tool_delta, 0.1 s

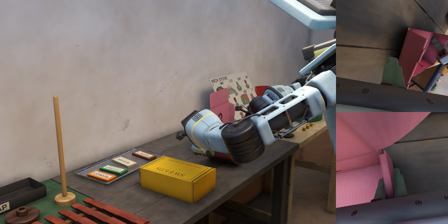R 321 549 1641, -42 87 27, 54 0 84, 9. L 159 494 1330, 35 75 56, 40 -66 63, 0. Base. Camera 572, 0 24 97, 100 2 0

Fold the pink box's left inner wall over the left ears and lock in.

R497500506500501500497 L503525527497504505524
